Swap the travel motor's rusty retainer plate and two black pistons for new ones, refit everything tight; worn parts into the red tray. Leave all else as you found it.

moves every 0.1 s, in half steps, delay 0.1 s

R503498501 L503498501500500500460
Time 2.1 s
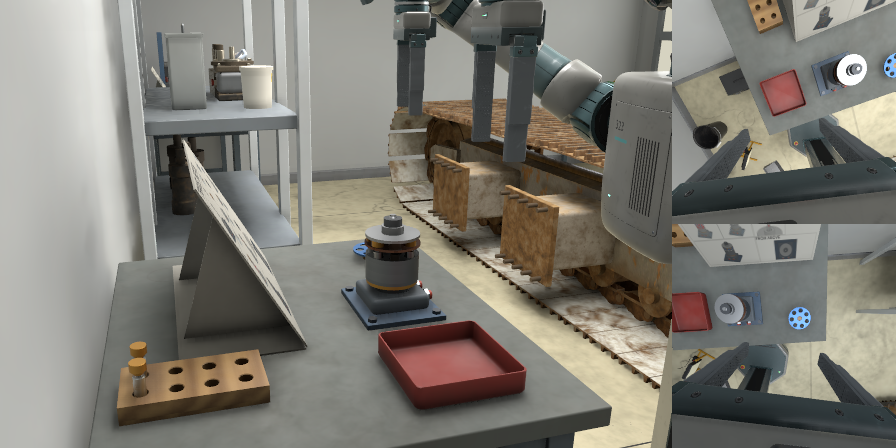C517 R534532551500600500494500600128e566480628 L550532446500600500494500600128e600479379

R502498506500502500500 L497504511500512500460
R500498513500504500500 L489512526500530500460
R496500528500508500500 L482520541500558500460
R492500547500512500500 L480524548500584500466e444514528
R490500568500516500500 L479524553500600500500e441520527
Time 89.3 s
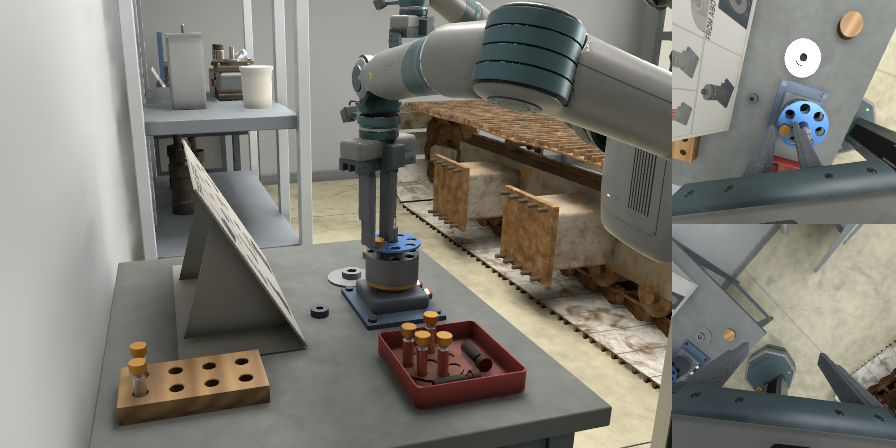C517 R543532625500600500560500580128e604502670 L516581497500600500575500566025e551502420

L504484499
L504458499
L503428495500498500500
L504406492500496500500e518454505
L509410474500494500500e526454488
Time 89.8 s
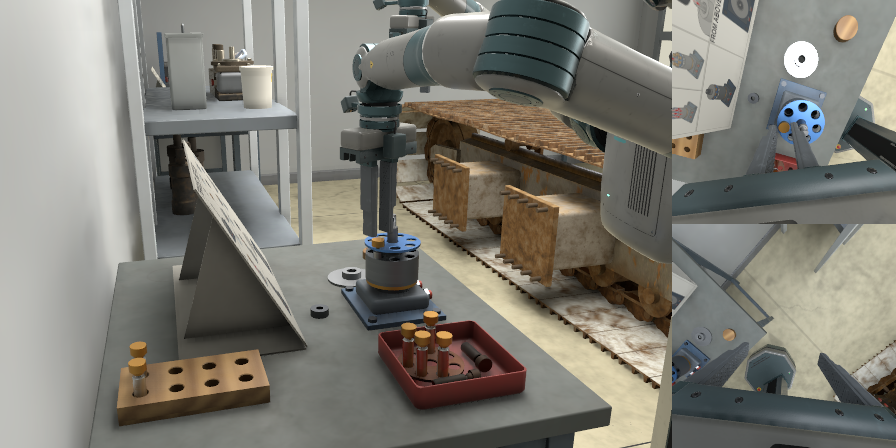C517 R543532625500600500560500580128e604502671 L516575497500600500575500566026e552500420

L516430445500490500500e534466460
L521472414500486500500e537490430
L524514396500482500500e538512413
L526548389500482500500e538530406
L528564389500482500500e540540406
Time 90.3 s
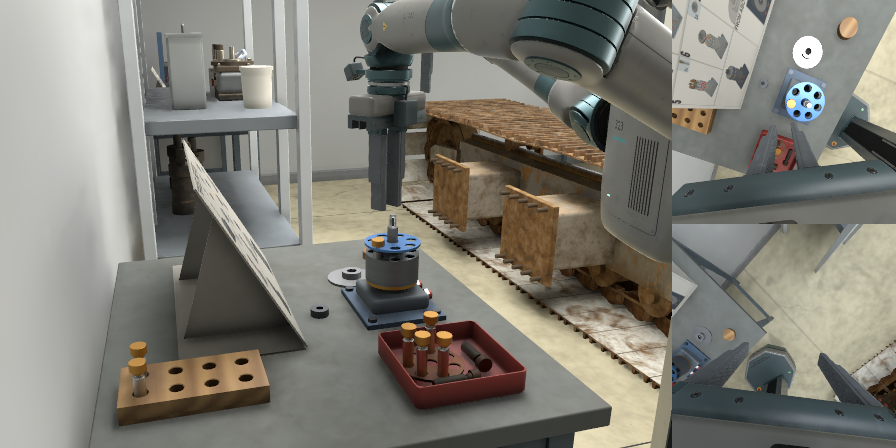C517 R543532625500600500560501580128e604502670 L519563485500600500569500572026e560494410

L528568389499482498500e543544409
L529568390499482498500e546544412
L528568389500482500500
L528568389500482500500
L527564397500484500500
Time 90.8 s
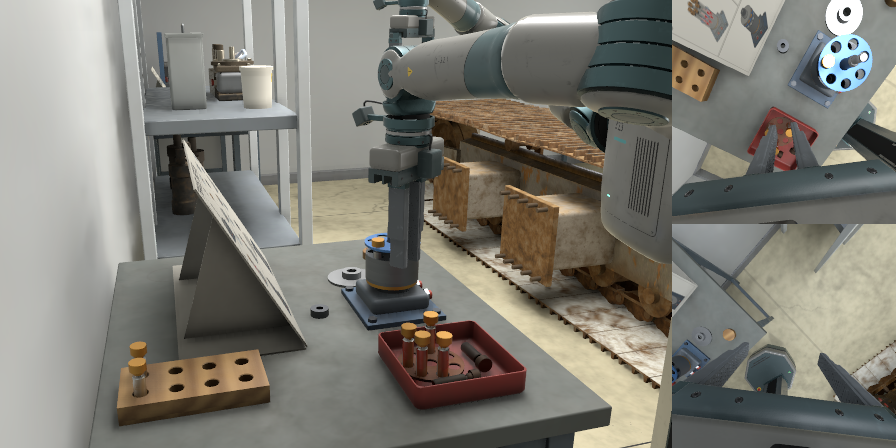C517 R543532625500600500560500580128e604502671 L524578460500600500558500581026e570503389

L523554413500486500500
L516536438
L511518467
L505506488497498499500
hold
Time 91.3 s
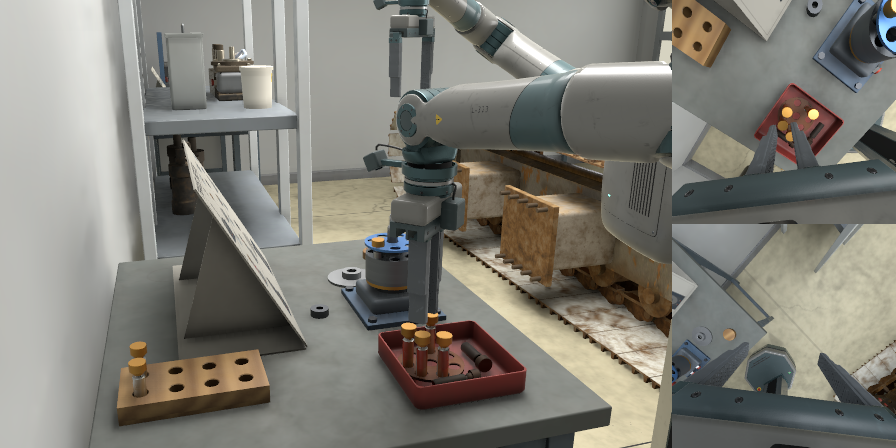C517 R543532624500600500560500580128e604502671 L528589443500600501551500586026e580512375

hold
hold
L501504497
L501514497e495502504
L502528499e494508502
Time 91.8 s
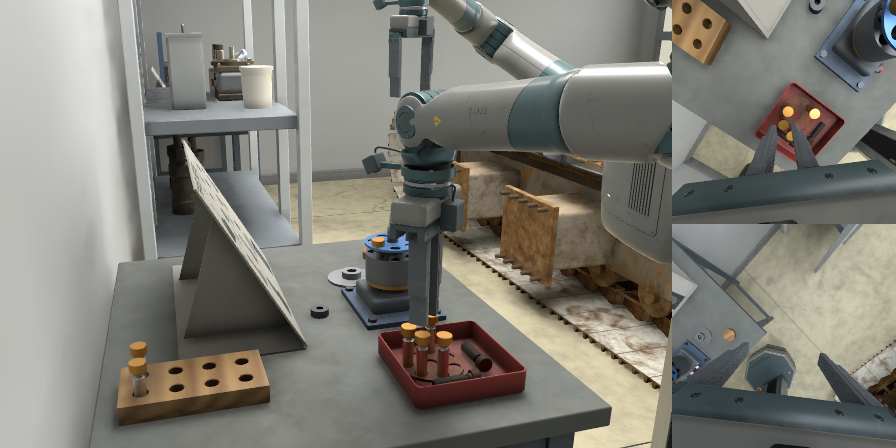C517 R543532625500600500560500580128e604502671 L528590443500600499550500586026e579512376

L502538499e494514500
L500532500
L502522499
L502510499
L502504499501500502486
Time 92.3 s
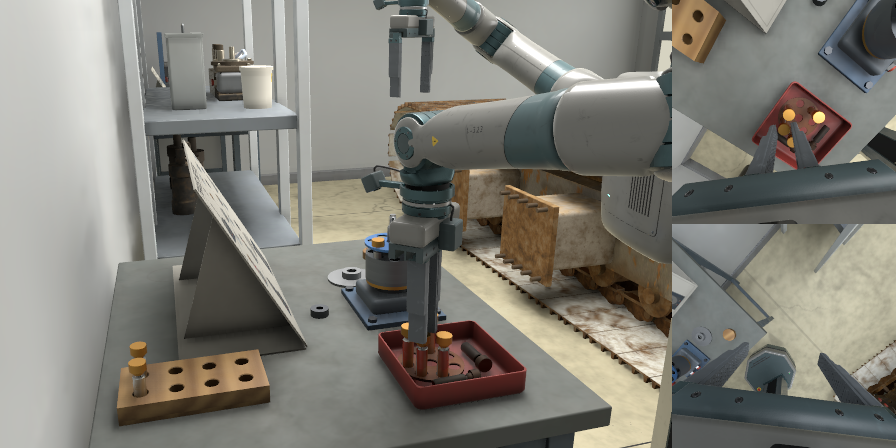C517 R543532625500600500560500580128e604502671 L528596443501600499550500586026e578514376

hold
L502498499
hold
hold
hold
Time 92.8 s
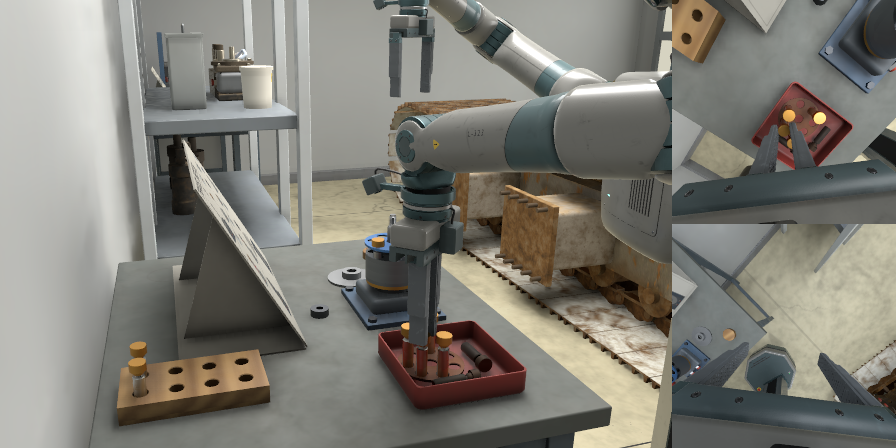C517 R543532625500600500560500580128e604502671 L528597443500600500550500586021e578514376

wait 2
L502472499
L502442499
L503414503500498500500
L507400508e507452510
L508396527500496500500e500444521
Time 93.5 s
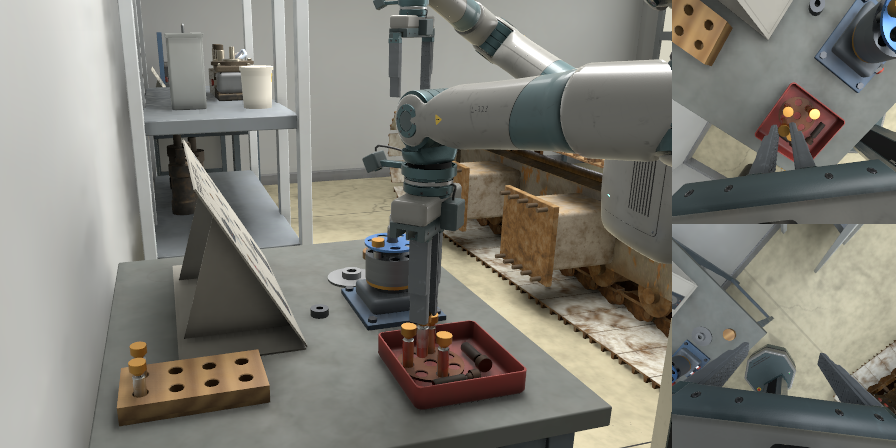C517 R543532625500600500560500580128e604502671 L528587443500600500550500587021e580511376

L512400546500496500500e489444533
L519418574500494500500e475446548
L523438593e464448559
L525460612500494500500e452454574
L521474621500494500500e445460584
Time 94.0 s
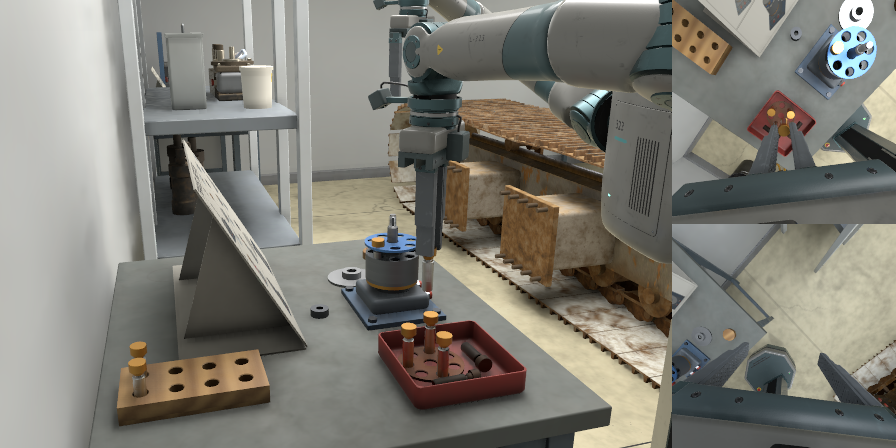C517 R543532625500600500560500580128e604502671 L531568457500600499547501588021e577499383

L512482626502494499500e439466594
L503484629502494499500e440468603
L494486628502494499500e442472608
L487486626502494499500e445478614
L478486624503494501500e449484617
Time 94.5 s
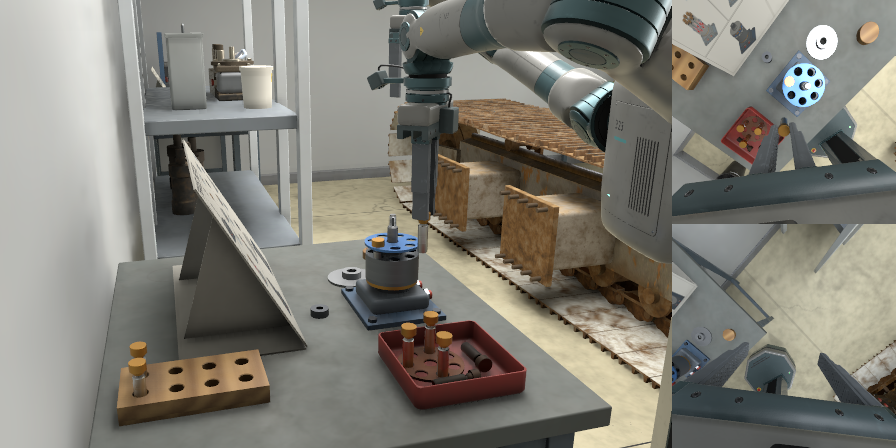C517 R543532625500600500560500580128e604502671 L532565486501600499543501590021e565490405

L473486620501494502500e454488615
L472486605e463494602
L476488583e472498584
L486492548503498501500e484502549
hold
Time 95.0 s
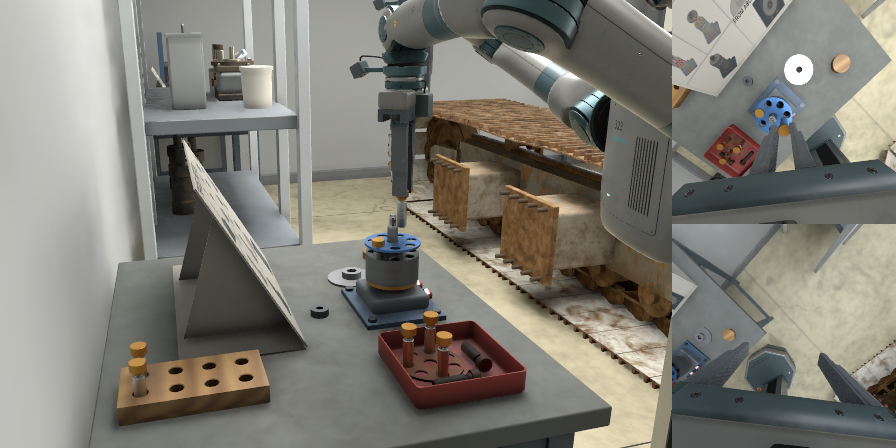C517 R543532625500600500560500580128e604502670 L527562510500600499540501592021e556487429

hold
hold
hold
L501508497
L501520497500502500500
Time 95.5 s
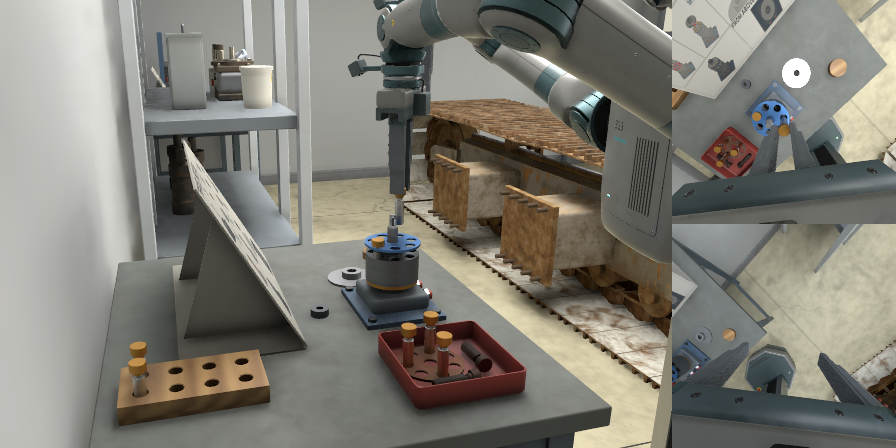C517 R543532625500600500560500580128e604502670 L526562511500600500539500592021e555487431

L503538497
L503550497
L503560497
L501560497e485528505
L504554499
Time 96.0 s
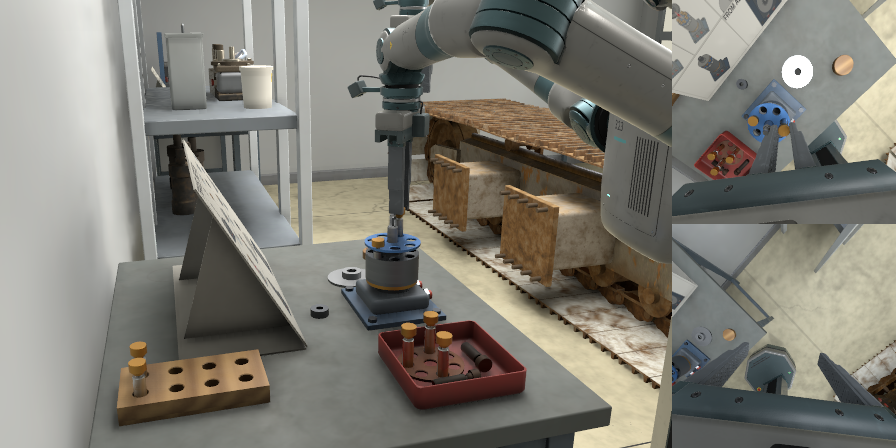C517 R543532625500600500560500580128e604502670 L526572511500600500540500592021e553491430

L504542499
L504528499
L501516497
hold
hold
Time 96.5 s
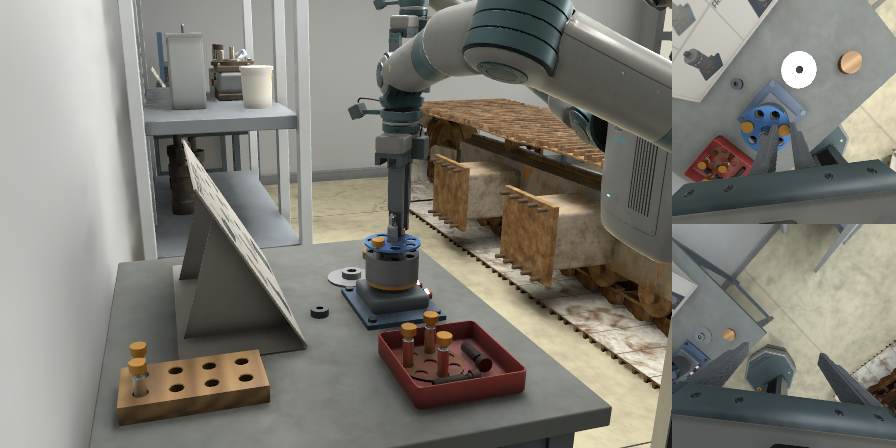C517 R543532625500600500560500580128e604502670 L526580511500600500540500592021e551495431

hold
L504498499500500500510
L504498499500500500505
L503494495
L503472495
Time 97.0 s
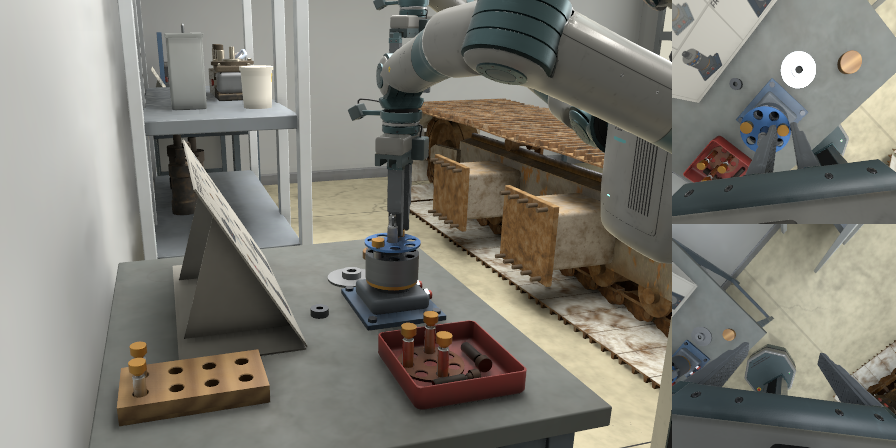C517 R543532625500600500560500580128e604502670 L526581511500600500540500592026e550496431

L501446497
L503418497500498500500
L503406491500496500500e524456497
L507418462500492500500e530458474
L513444433500488500500
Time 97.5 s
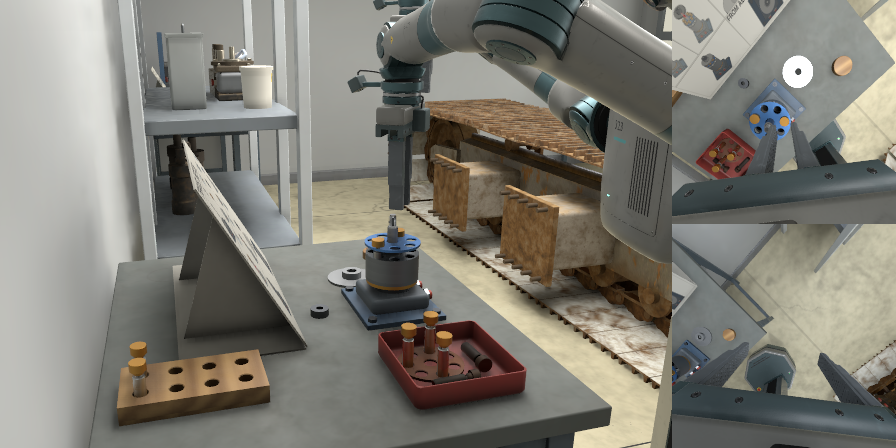C517 R543532625500600500560500580128e604502670 L526567510500600500538500592026e553490430

L515490407500484500500
L515530395500482500500
L516558392500480500500
L517566394500480500500e527534412
L519568393500480500500e532534415
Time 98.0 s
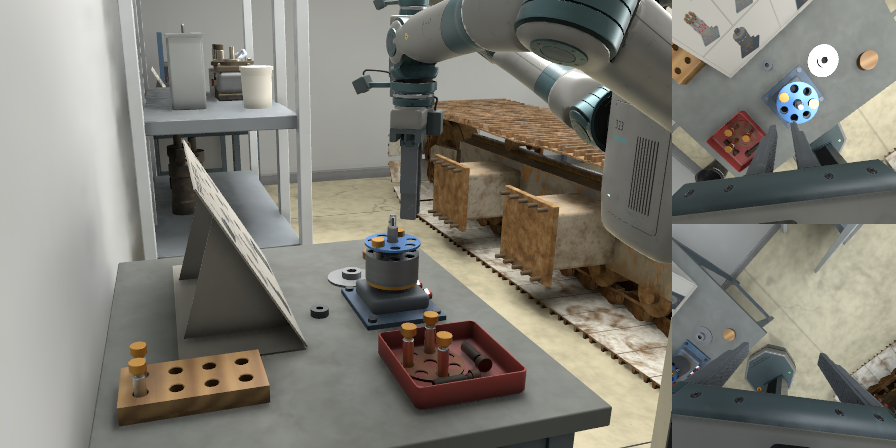C517 R543532625500600500560500580128e604502670 L529569489500600500526500597026e560490413

L519568393498482501500
L519570393500482500500
L518568396500482500500
L515560407499484498500
L513546427497488499500
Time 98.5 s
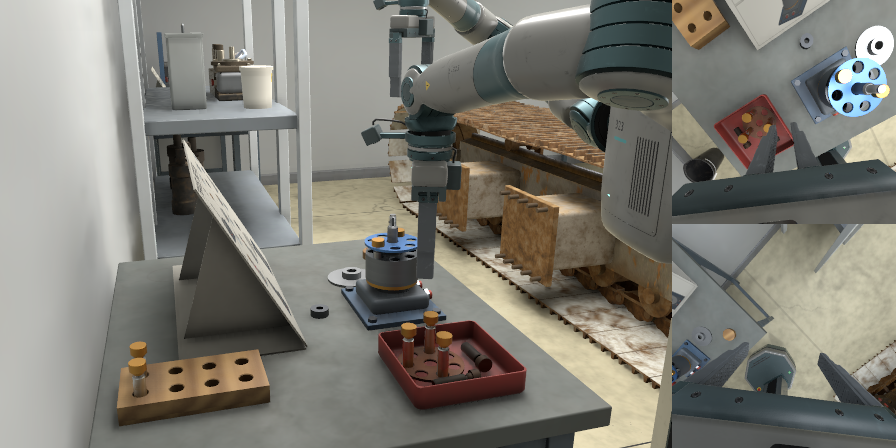C517 R543532625500600500560500580128e604502671 L532584466500600501512500599026e568499393

L507526456
L504510480
Le502496499
L502498499500500500500
L502498499
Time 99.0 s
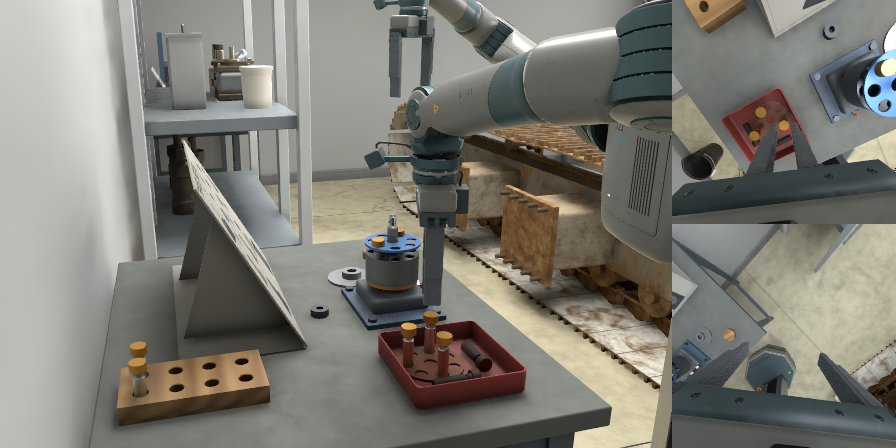C517 R543532625500600500560500580128e604502671 L533589459500600499508500600026e572503386

hold
hold
L502506499
L504514499
L504530499
L503538497
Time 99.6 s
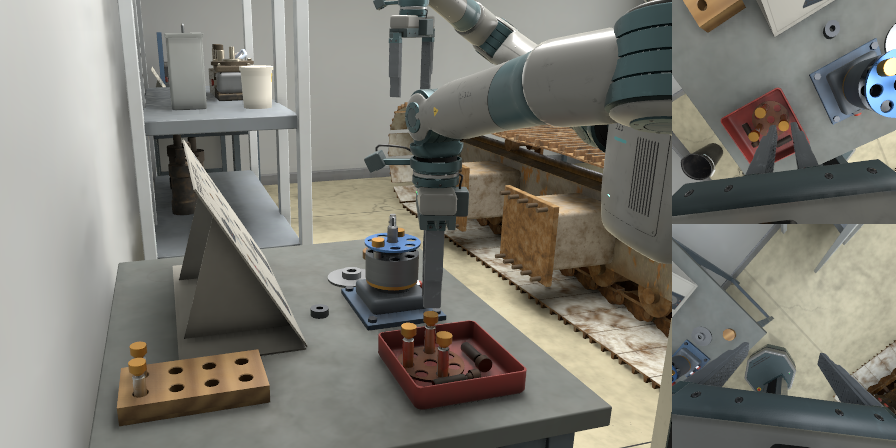C517 R543532625500600500560500580128e604502671 L533591459500600500508500600026e572503386

L501534497
L501522497
L502510499
L502502499501500502486
hold
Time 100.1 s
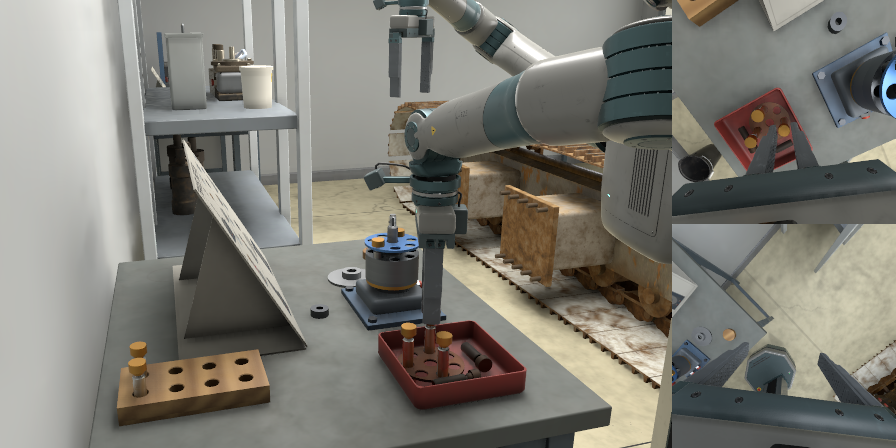C517 R543532625500600500560500580128e604502671 L533597459501600500508500600026e571507386

hold
hold
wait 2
L502470499
L502440499e511468503
L501408504500498500500e515452508
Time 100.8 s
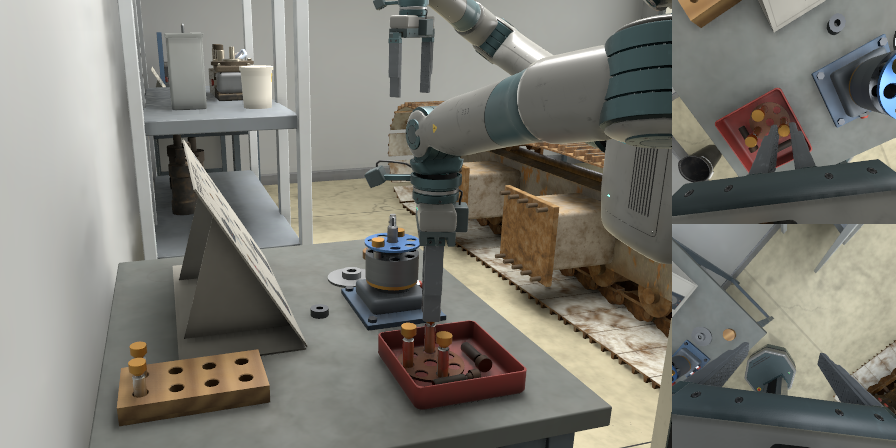C517 R543532625500600500560500580128e604502671 L533594459500600500508500600021e571506386

L501394510500496500500e515446514
L494390529500494500500e503444530
L488396550500492500500e488446548
L480414576500490500500e468448573
L472432599500490500500e455454592
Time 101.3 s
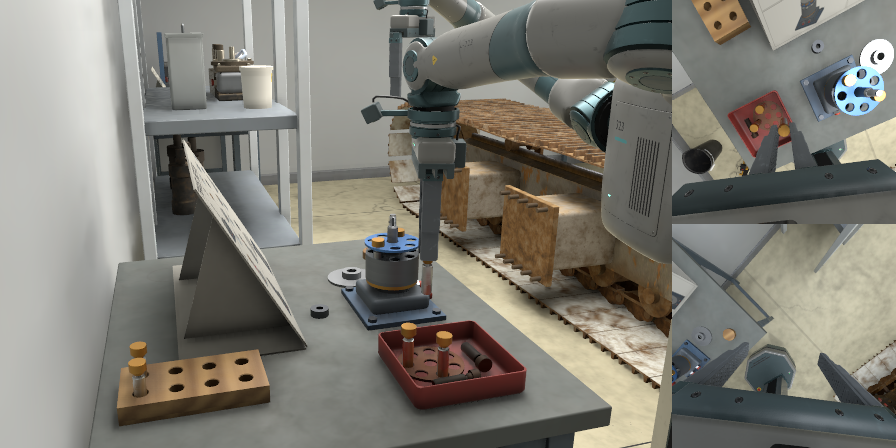C517 R543532625500600500560500580128e604502671 L532572465500600500504500600021e573494390

L468452617500490500500e446462607
L467466621500492500500e445470612
L471476610501492502500e453480603
L478482589e465488582
L487488552503496501500e478496551
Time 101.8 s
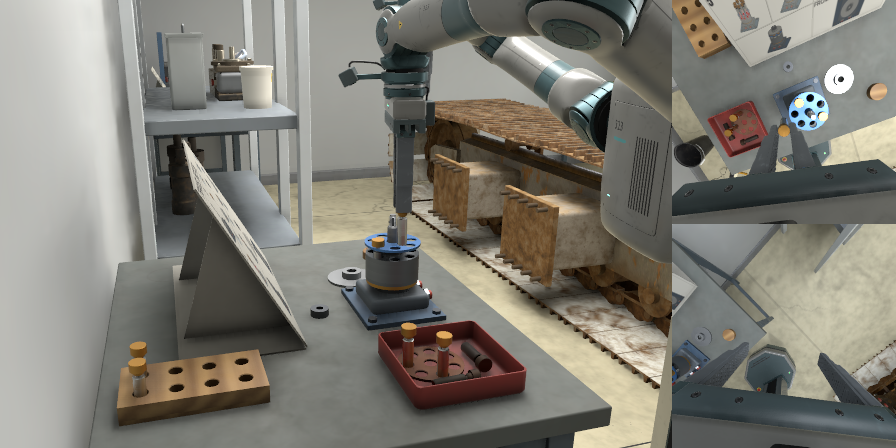C517 R543532625500600500560500580128e604502671 L524563490500600499497501600021e563486412

hold
hold
hold
hold
L502508499
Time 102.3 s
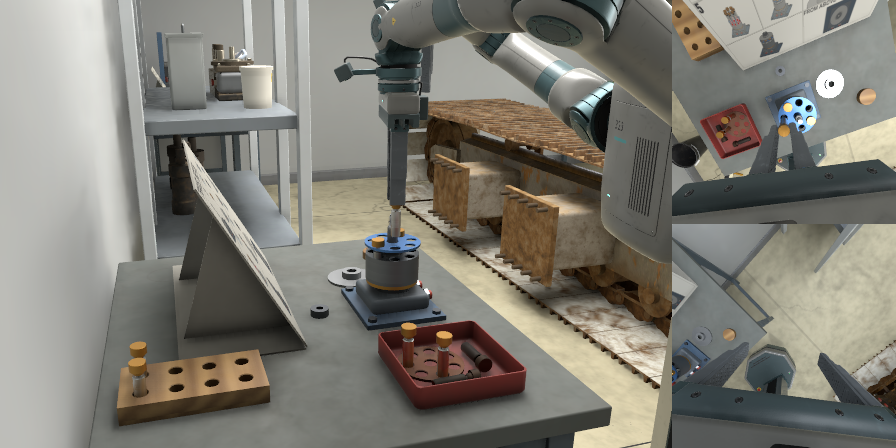C517 R543532625500600500560500580128e604502670 L523562494500600500496500600021e561485418

L502520499
L503538497
L503550497
L503560497
L503562497
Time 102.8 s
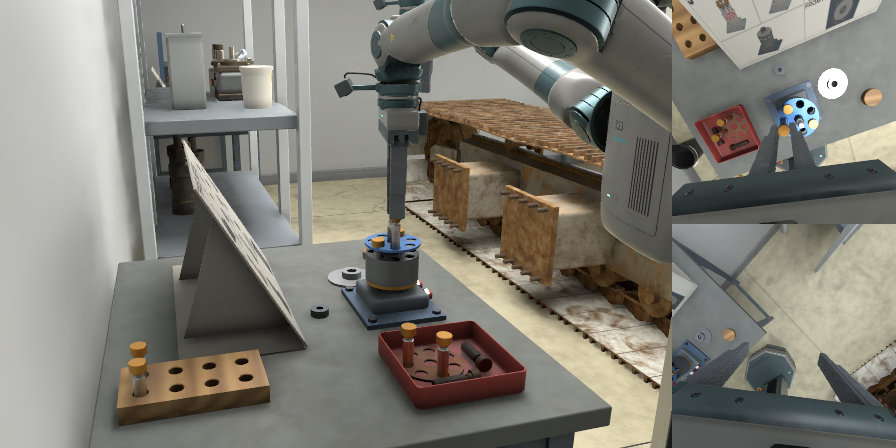C517 R543532625500600500560500580128e604502670 L523569495500600500496500600021e559488418

L501554497e485524505
L502540499
L502526499
L504516499
hold
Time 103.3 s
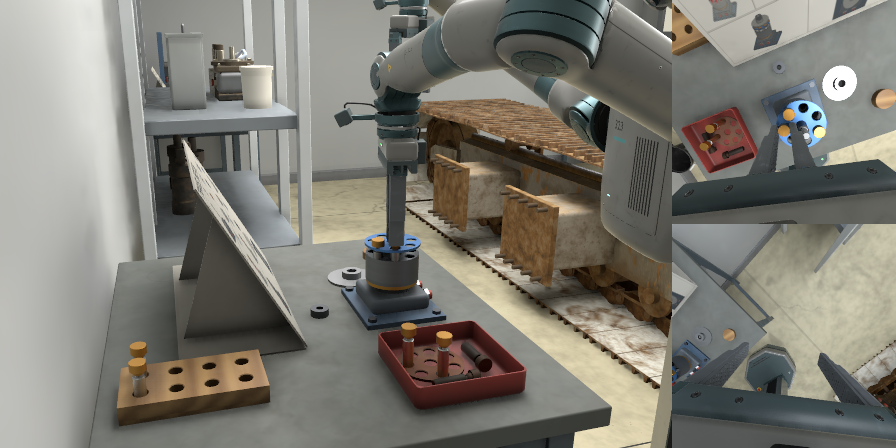C517 R543532625500600500560500580128e604502671 L523580495500600500496500600021e556492418

hold
L501498497
hold
hold
L501498497500498500510
L503498497500500500505
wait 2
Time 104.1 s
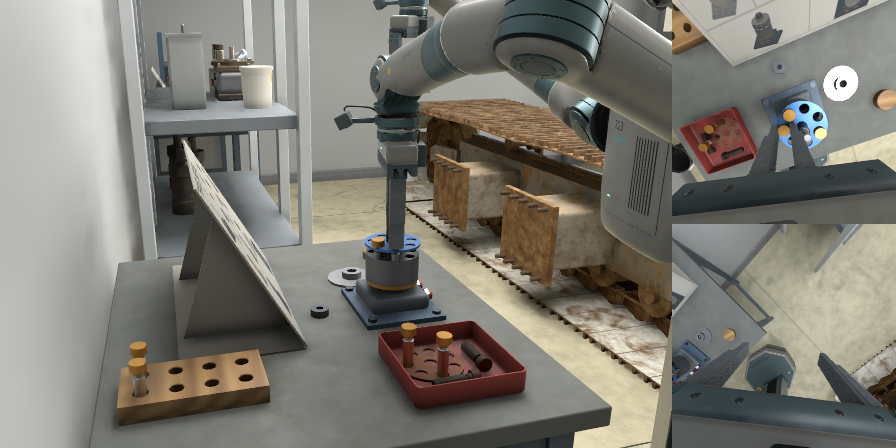C517 R543532625500600500560500580128e604502671 L523581494500600500496500600021e556493418

hold
L502498499
L502484499
L502458499
L503430497500498500500
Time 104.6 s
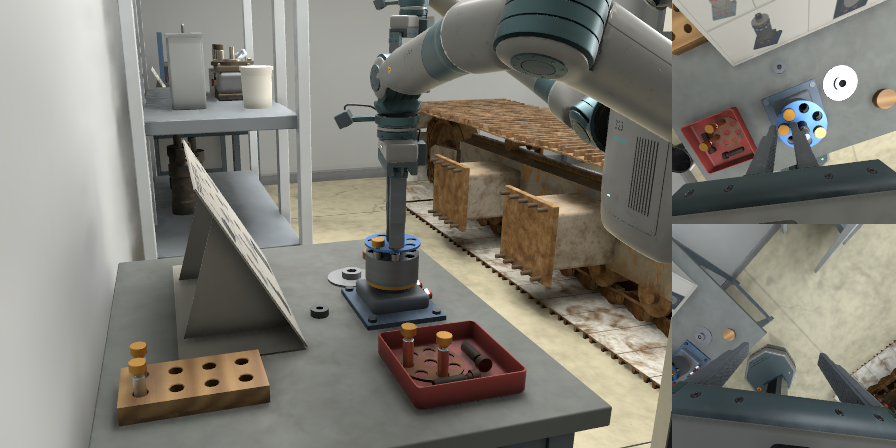C517 R543532625500600500560500580128e604502671 L523579494500600500496500600026e556493418

L505410494
L509412476500494500500e529460487
L515430447500488500500e539466463
L520468418500484500500
L525512400500482500500
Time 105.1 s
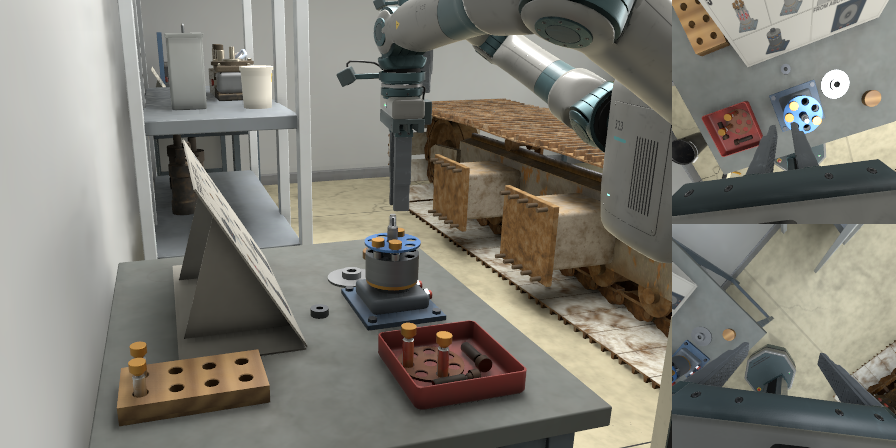C517 R543532625500600500560500580128e604502671 L524563489500600500491500600026e562485415

L527546393500482500500
L529564392500482500500e538536413
L530568394500482500500e541538416
L530568394500482500500e543542417
L530568394500482500500e546548419
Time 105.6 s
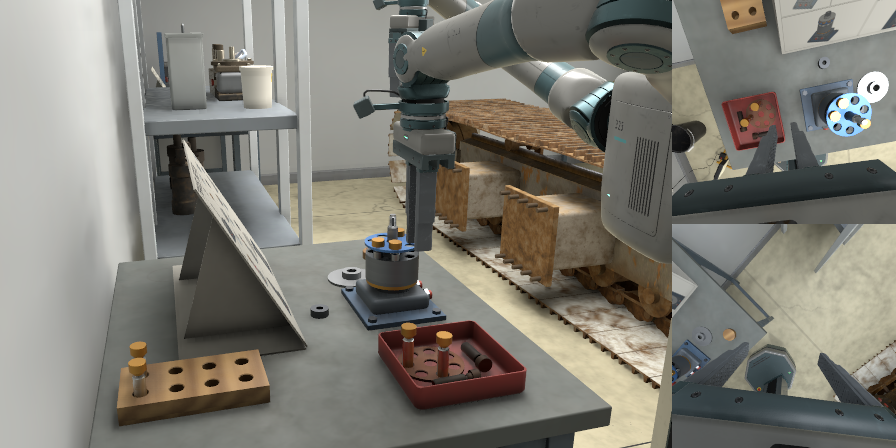C517 R543532625500600500560500580128e604502671 L530574466500600500477500597026e571490395

L529568392500482500500e549550422
L526564402500484500500
L522554418500486500500
L517538442498490501500
L511518469
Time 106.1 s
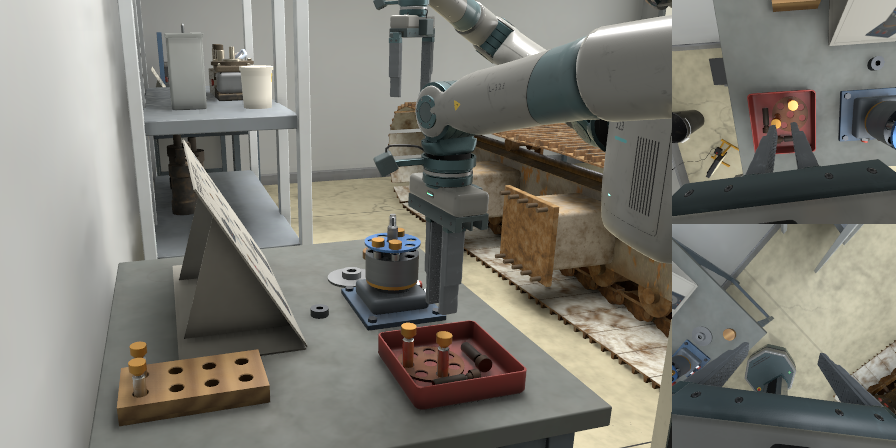C517 R543532625500600500560500580128e604502671 L535588445500600501465499594026e582501378

hold
hold
hold
hold
L501506497
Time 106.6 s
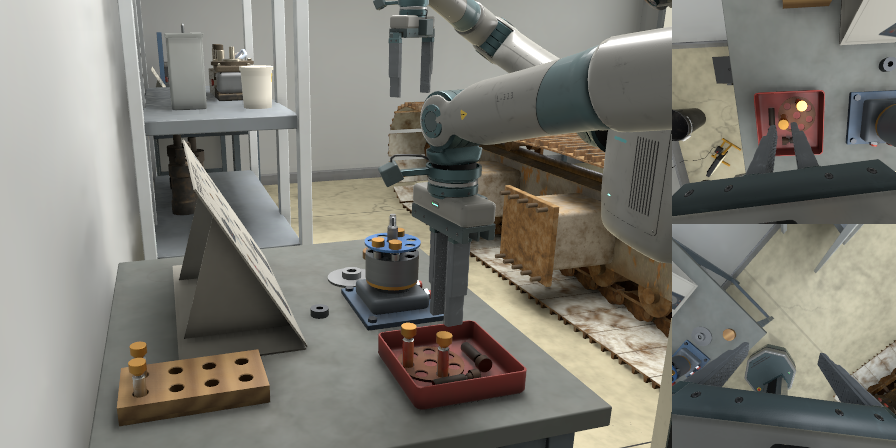C517 R543532625500600500560500580128e604502671 L536589443500600500464500593026e584503375

L499516496
L499530498
L501538497
L502534499
L502522499
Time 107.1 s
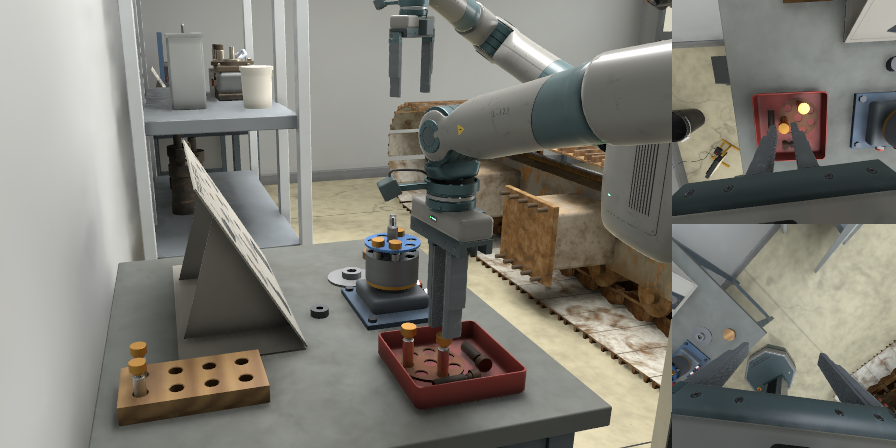C517 R543532625500600500560500580128e604502671 L535595442500600500464500593026e583505375

hold
L502502499502500499486
hold
hold
hold
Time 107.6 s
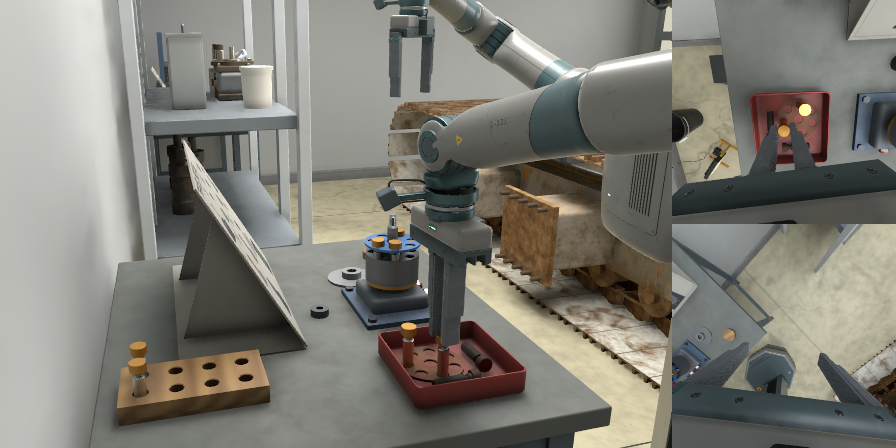C517 R543532625500600500560500580128e604502671 L535597442500600500464500593021e583507375

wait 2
L504472499
L504444499e510472505
L503414501e515456508
L502400506498498501500
L500392515
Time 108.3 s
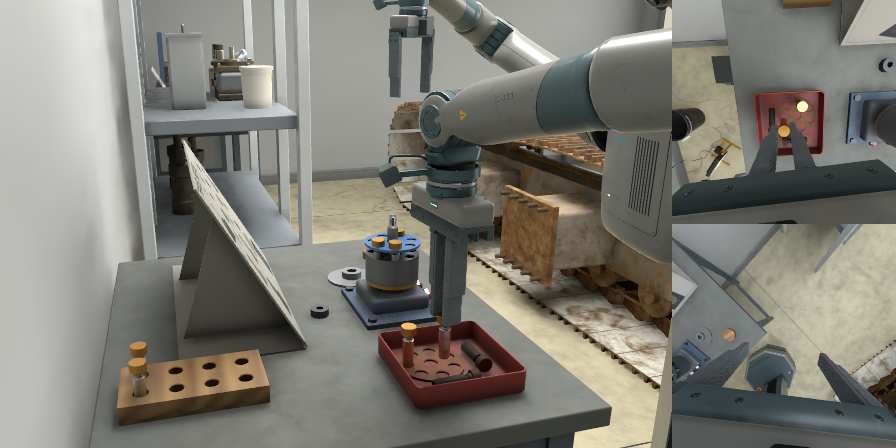C517 R543532625500600500560500580128e604502671 L535587442500600500464500593021e585503375

L500392525500496500500
L498396540499496498500e493444538
L496402560500496500500e481440552
L492418582500496500500e467440569
L492434601500496500500e456444581
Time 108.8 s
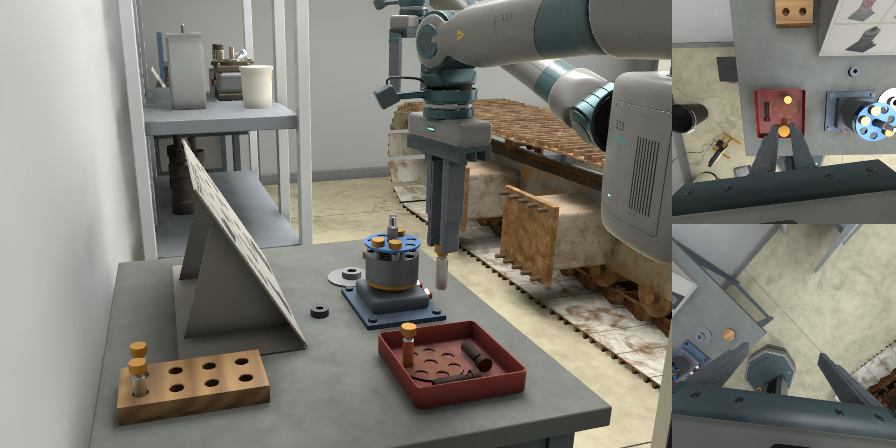C517 R543532625500600500560500580128e604502671 L534564451500600500461500592021e585491381

L487448613500494500500e447450592
L483456619e445456599
L476460618503496501500e446462603
L474460619503496501500
L469460616503496501500
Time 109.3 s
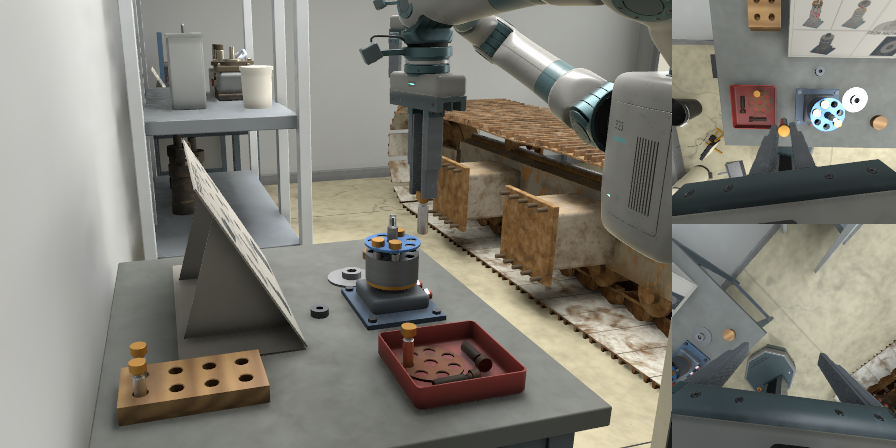C517 R543532625500600500560500580128e604502671 L530553476500600499458501591021e575479401

L465462616501494502500
L461468615e455486617
L459484611500496500500e457494616
L465522595500496500500e457512597
L470562572501496502500e456530573
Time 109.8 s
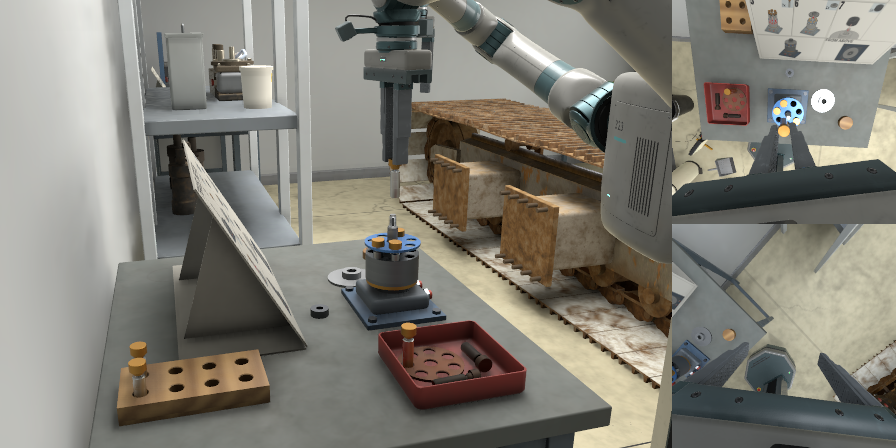C517 R543532625500600500560500580128e604502670 L522547503501600499455501589021e565474426

L482582541503496501500e462538539
L491576519503496501500
L499550504
L504522499
hold
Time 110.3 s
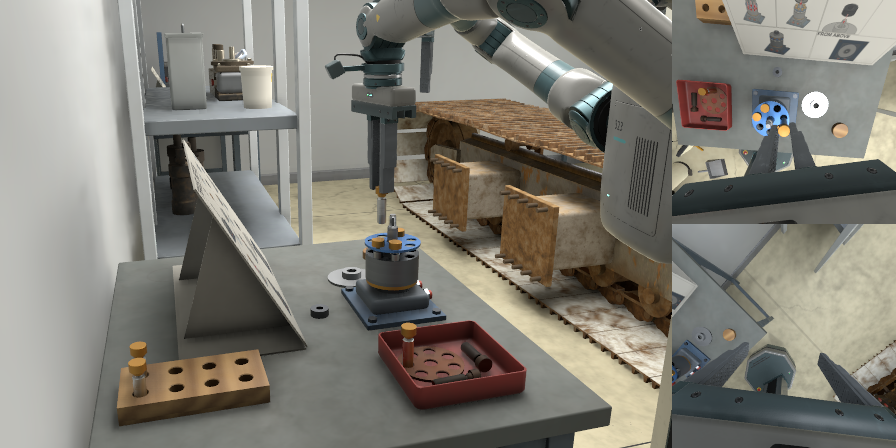C517 R543532625500600500560500580128e604502670 L518562511500600500452500588021e558480436

hold
hold
L501508497
L501520497
L501538497
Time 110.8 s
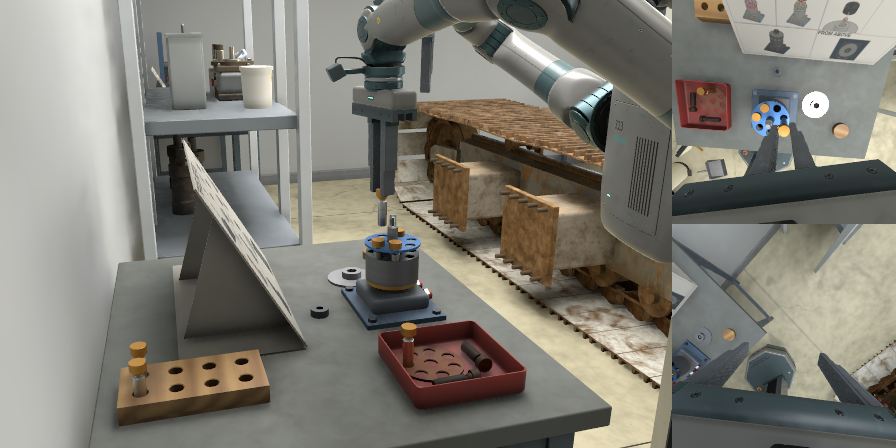C517 R543532625500600500560500580128e604502670 L519563511500600500452500588021e557481436

L501550497
L503560497
L504560499e483526505
L504552499e485522507
L504540499e489518505
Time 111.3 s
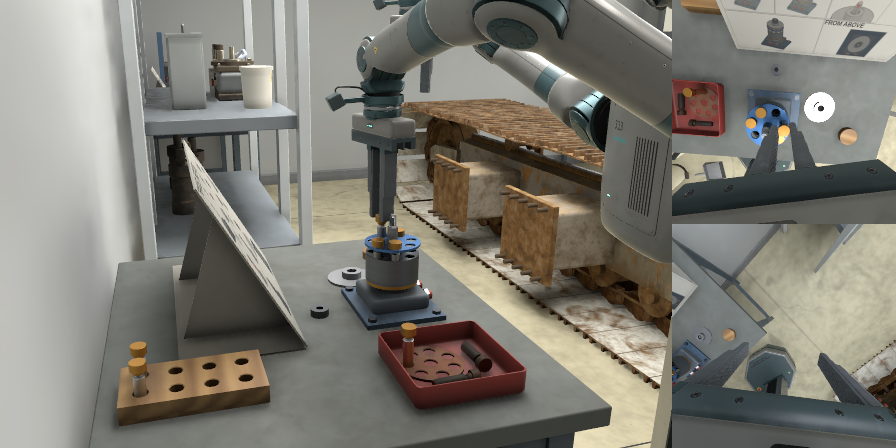C517 R543532625500600500560500580128e604502670 L518575511500600500452500588021e554486436

L503528497
L503516497
hold
hold
hold
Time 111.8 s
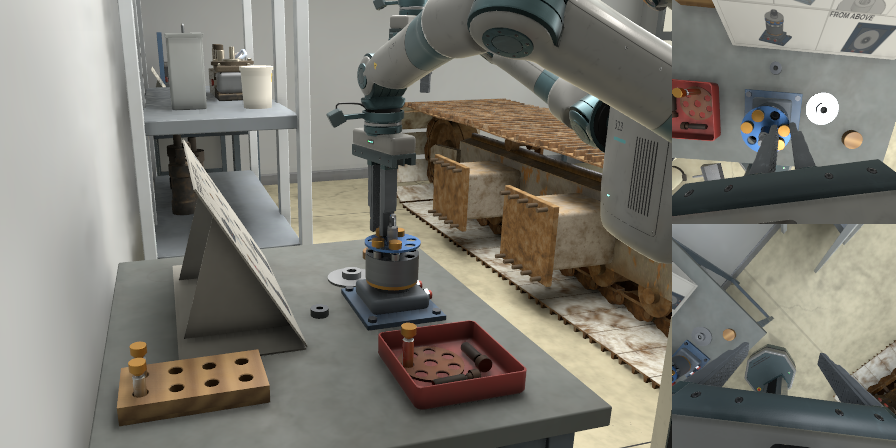C517 R543532625500600500560500580128e604502670 L519581510500600500452500588021e553488436

L502498499500500500510
L502498499500500500505
L503494497
L503472497
L505446496500502500500
